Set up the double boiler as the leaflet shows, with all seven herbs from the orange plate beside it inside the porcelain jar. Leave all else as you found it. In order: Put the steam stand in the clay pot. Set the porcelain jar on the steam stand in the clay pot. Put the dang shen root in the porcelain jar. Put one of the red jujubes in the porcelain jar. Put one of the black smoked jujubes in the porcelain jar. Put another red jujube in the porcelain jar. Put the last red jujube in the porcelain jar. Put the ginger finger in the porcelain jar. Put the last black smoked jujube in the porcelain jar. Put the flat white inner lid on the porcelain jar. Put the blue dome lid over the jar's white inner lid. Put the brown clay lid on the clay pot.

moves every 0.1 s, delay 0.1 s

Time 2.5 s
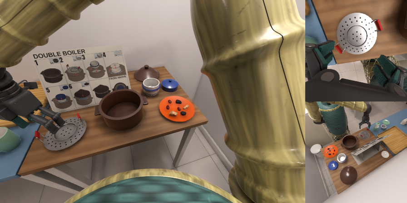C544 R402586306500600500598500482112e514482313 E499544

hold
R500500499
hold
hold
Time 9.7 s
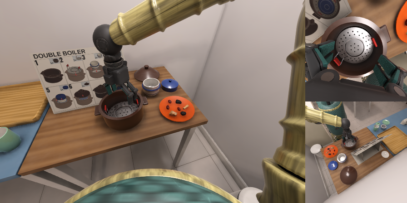C544 R470581349500600500586500448112e579483321 E499544

R530491539e527510503
R530498541e524513505
R530502542e521514506
R530505542e518515507
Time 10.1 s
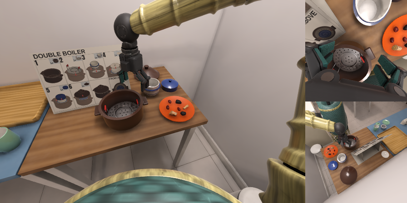C544 R481580365500600499586500448112e590488323 E499544

R528508542e516515508
R524510537e512514508
R519510530e508512507
R511506519
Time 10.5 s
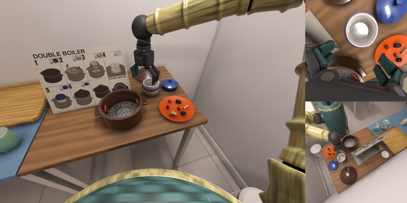C544 R492583381500600499586500448112e596495326 E499544

R504503508
R501500502
hold
hold
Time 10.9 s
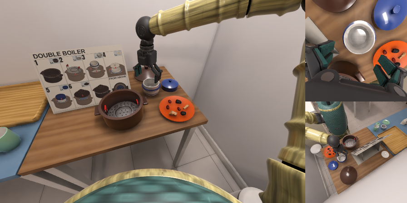C544 R493584383500600500586500448112e596495327 E499544

hold
R505507508
R510515516
R511524517e504514510
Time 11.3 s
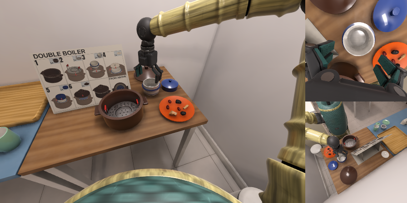C544 R496587386500600500586500448112e597497328 E499544

R508529513e503516512
R505527506e501512509
R502520502e499507506
R500509499
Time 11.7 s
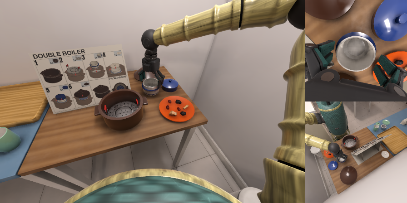C544 R498599390500600500586500448112e598503332 E499544

R499502499
hold
R500500500500500500478
hold
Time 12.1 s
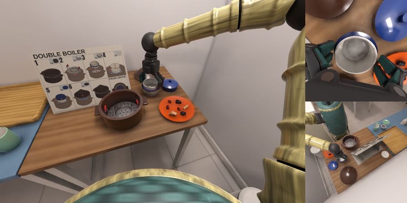C544 R498599390500600500586500448103e597503332 E499544

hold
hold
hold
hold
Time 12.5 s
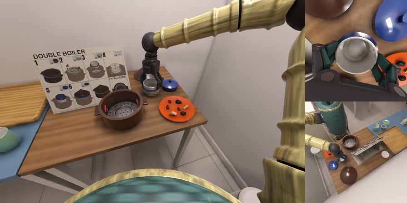C544 R498599390500600500586500448099e598503332 E499544

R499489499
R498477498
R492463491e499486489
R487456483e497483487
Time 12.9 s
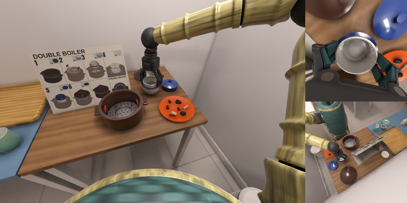C544 R496588387500600500586500448099e597499329 E499544

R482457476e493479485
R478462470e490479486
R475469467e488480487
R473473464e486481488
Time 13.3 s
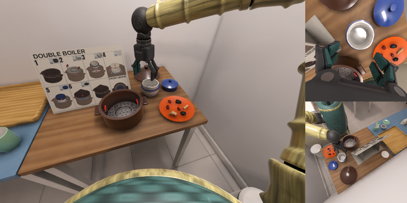C544 R488573376500600500585500448090e594490323 E499544

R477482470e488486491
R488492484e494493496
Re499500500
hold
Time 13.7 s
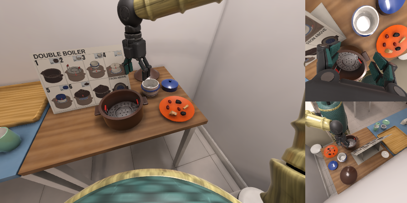C544 R482569368500600500585500448090e590486320 E499544

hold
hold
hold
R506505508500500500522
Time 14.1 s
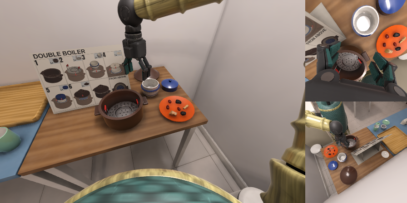C544 R482569368500600500586500448090e590486321 E499544

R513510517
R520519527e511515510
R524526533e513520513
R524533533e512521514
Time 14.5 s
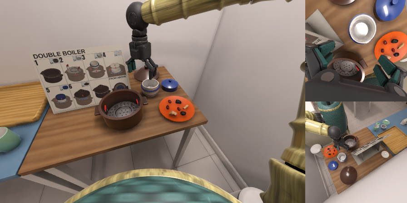C544 R489576379500600500586500448112e594492324 E499544

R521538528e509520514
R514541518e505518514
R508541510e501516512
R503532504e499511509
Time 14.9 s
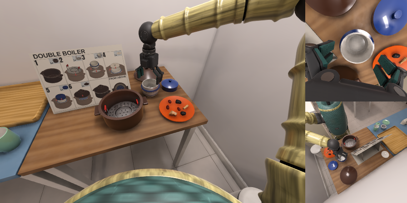C544 R496595388500600499586500448112e597500330 E499544

R500520501e499507505
R500508499e499503503
R500502499
hold
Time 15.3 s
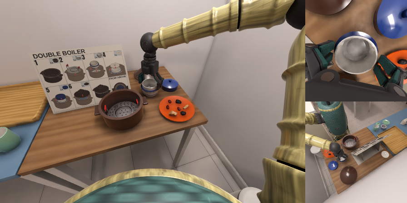C544 R497599388500600500586500448112e597502332 E499544

R499500500500500500478
hold
hold
hold
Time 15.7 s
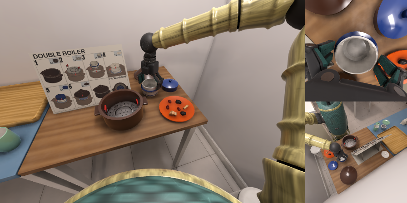C544 R496599388500600500586500448112e597502332 E499544

hold
hold
hold
hold
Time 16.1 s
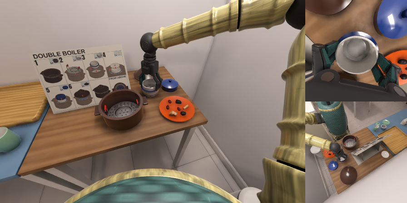C544 R496599388500600500586500448099e597502332 E499544

hold
hold
R500489499
R498477498
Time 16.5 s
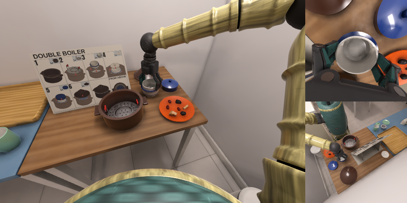C545 R496596387500600500586500448099e597501331 E499544

R493463492e500486489
R488456484e498483487
R484456478e495479485
R480459472e491479485
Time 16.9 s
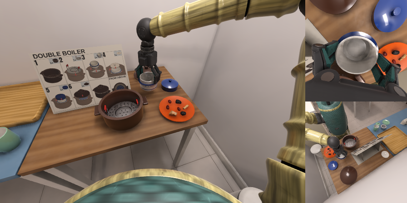C544 R492581382500600500585500448099e596494326 E499544

R476465468e489480486
R474470466e487481487
R473476463500500500500e485482488
R472482460e483483488
